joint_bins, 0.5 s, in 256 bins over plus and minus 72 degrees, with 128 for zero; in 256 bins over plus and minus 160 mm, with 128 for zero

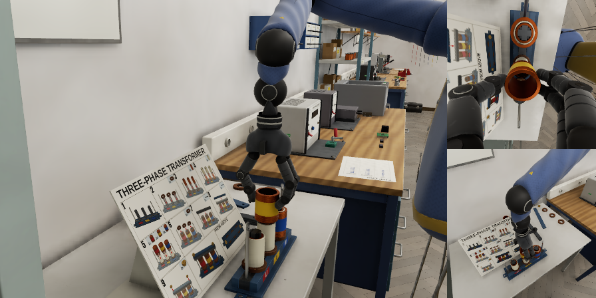R joints 107 10 -110 126 -67 5 13, 506 84 179, -1 0 -100, -98 -19 1, 50, tips 0 -37 176, 15 36 178, -15 36 178. Torso joints 794. Base. Camera 64 910 551, 55 -79 -26, -82 -57 1

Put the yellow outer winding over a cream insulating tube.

126 128 127 127 128 126 127 58 128 128 128 128 128 128 128 128 128 128 128 128 128
